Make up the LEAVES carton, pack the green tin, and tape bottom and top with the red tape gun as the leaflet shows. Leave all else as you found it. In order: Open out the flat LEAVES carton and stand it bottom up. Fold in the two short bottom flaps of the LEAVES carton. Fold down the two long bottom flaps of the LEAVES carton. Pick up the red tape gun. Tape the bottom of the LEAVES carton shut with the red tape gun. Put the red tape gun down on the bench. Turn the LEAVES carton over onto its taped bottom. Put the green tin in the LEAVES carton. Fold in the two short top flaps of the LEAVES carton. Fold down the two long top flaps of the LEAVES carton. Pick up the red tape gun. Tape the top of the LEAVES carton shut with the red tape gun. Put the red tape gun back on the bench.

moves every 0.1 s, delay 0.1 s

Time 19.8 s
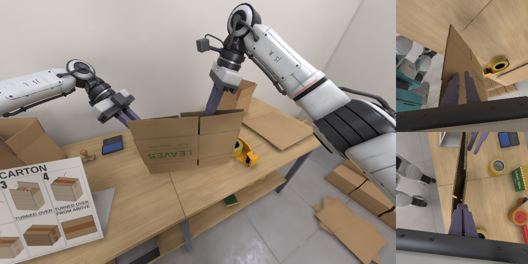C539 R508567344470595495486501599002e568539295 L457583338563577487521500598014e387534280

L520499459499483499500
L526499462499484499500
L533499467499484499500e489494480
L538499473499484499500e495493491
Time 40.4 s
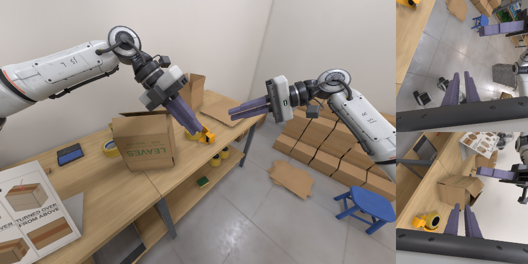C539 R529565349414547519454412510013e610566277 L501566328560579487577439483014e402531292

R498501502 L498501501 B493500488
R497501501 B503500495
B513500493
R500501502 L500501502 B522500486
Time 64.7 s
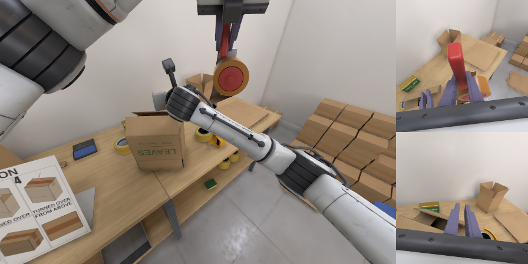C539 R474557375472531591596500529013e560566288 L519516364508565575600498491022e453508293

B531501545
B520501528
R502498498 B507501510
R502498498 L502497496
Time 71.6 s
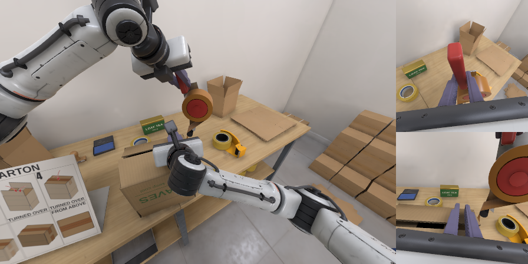C539 R477585344473538588595500530014e566587281 L489543362524564574596474492022e409534295

R502514496499500500500 L493499500500500497500
R502515497 L494499500
R502513498 L496499500500500498500
hold
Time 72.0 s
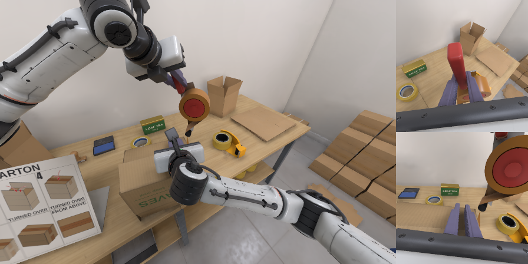C539 R478588343472537589595500530013e567588280 L486543362525563574595471492022e405535294

hold
hold
L513495496500499503500
L526490490501499506500
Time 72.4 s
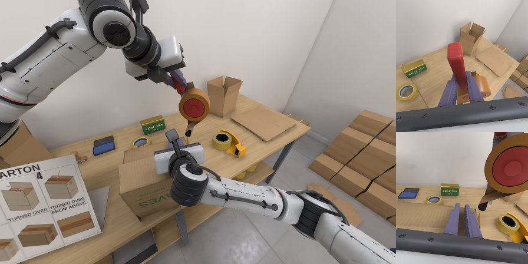C539 R478588343472537589595500530014e568589280 L488542362524563574596473493022e408534295

L534488487501499507500
L531488488501498507500
L530488488501499507500e538477506
L531488488501499507500e538477503
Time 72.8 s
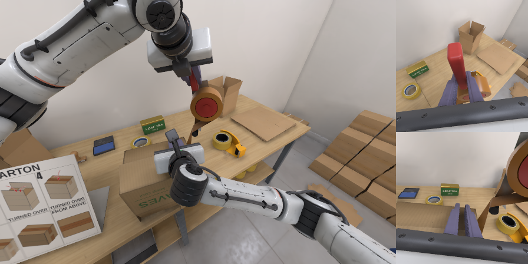C539 R478588343472537589595500530013e567589280 L500538357515565575598483495022e420527299

L531488488501499507500e541479501
R501508499 L530489489501499507500e540480498
R501504499 L524491491501499505500
R501498499 L517493493500500503500
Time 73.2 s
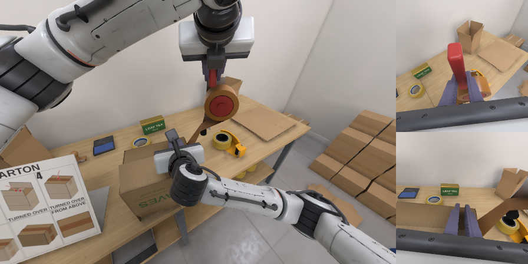C539 R478587343472537589595500530013e567588280 L514533352505565576600496497022e440516299

R501489500 L509495497500500502500
R500481500
R500477500 L500499500
R500475500
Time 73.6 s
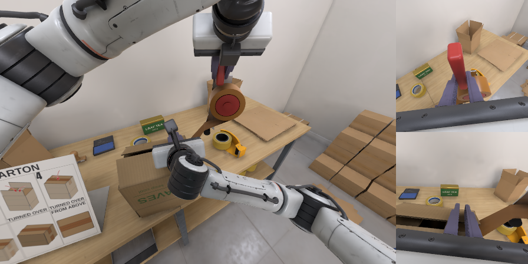C539 R478581342473539588595500530013e566586281 L516532351504566575600498497022e444515298

R500475500
R500477500
R500486500
R500495499
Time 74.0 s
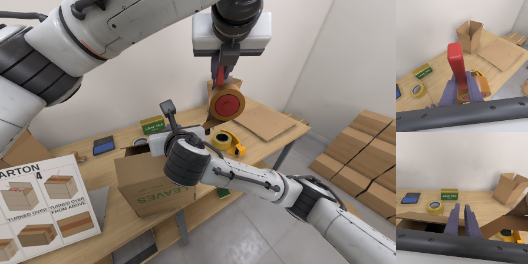C539 R479571343473539588596500530013e563580285 L516532351504566575600498497022e444515298

hold
hold
R494498493501496501500
R488494483503491503500
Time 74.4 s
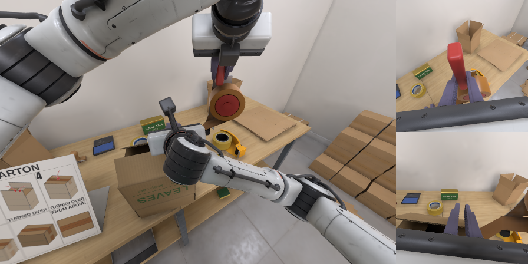C539 R478571342472539588595500530013e563580285 L516532351504566575600498497022e444515298

R479490468505484504500e511509494
R471486453506477506500e516510492
R468485439504471506500e519506494
R470488431500469504500e519502496
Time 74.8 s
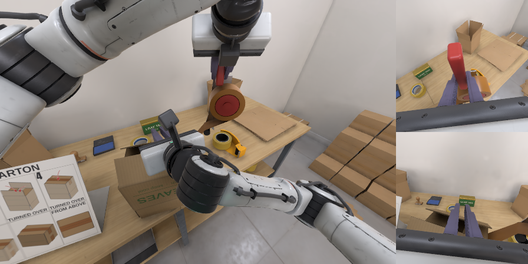C539 R468566326446530579583504556013e568583283 L516532351504566575600498497022e444515298

R477496426494470502500e515498499
R484507426487472499500e512496500
R494529436480480495500e508504496
R501550450475489493500e506514489
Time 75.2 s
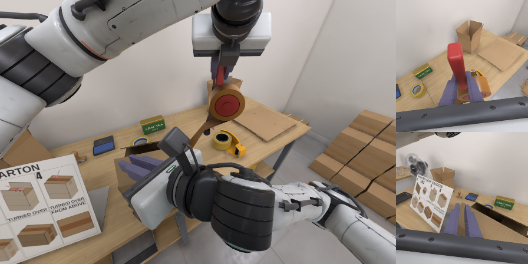C539 R460566294419536545553514584013e574583282 L516532351504566575600498497022e444515298

R502566471476499494500e508526479
R501572491481506496500e508531472
R498571504487510497500e506531469
R496565510491511499500e504528469
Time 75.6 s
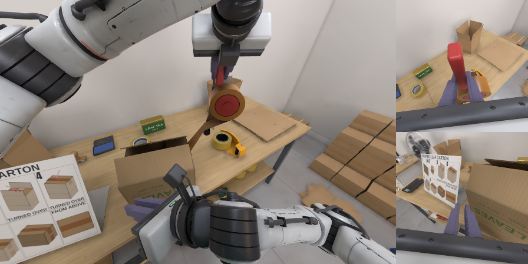C539 R460599285423556532557537573013e578597270 L516532351504566575600498497022e444515298

R495554511495509500500e502522473
R496542510498507500500e499516479
R497527508499505500500
R497516506500504500500
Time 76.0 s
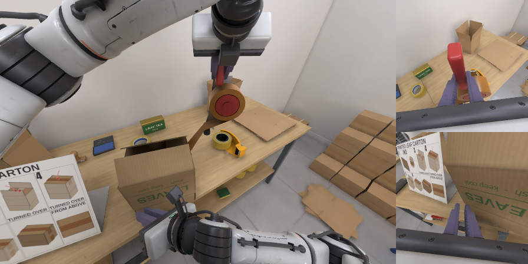C539 R458617289427557537565541564013e578603262 L516532351504566575600498497022e444515298

R496507509500502500500
R496502514
R497499517500502500500 L502502501
R498499518500503500500 L505506502
